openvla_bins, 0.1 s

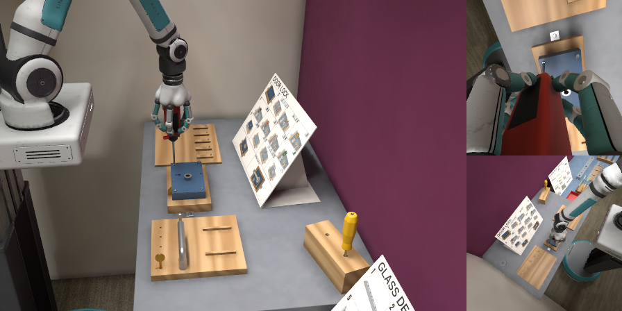R -183 -88 1508, -4 85 52, 50 47 -73, 39, tips 0 -29 146, 24 -5 145, 11 23 144, -18 20 145, -27 -12 146. Base. Camera 1713, 2 -86 -51

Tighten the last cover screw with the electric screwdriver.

127 127 128 128 123 125 38 128 128 128 128 128 128 128 128 128 128 128 128 128 128 128 128 128 128
